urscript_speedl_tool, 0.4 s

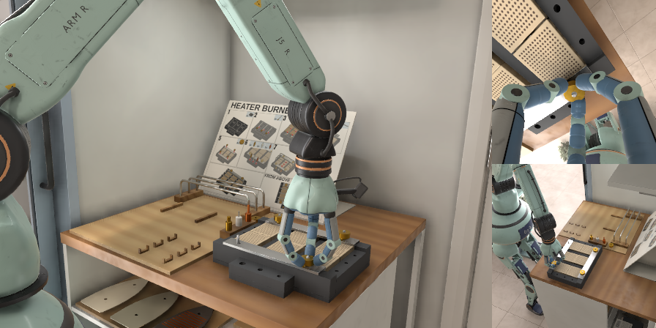R 114 340 728, 0 100 0, -27 0 -96, 17, tips 0 -16 145, 16 2 145, -12 13 146. Base. Camera 405, 0 24 97, 100 -2 0

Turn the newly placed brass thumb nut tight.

speedl(in_tool([0.000, 0.000, 0.000, 0.00, 0.00, 0.43]), a=5)
rq_move(221)
set_thumb([0.000, -0.038, 0.017])
set_index([0.062, -0.013, 0.022])
set_middle([-0.032, 0.065, 0.030])
set_base([0.000, 0.000, 0.000])
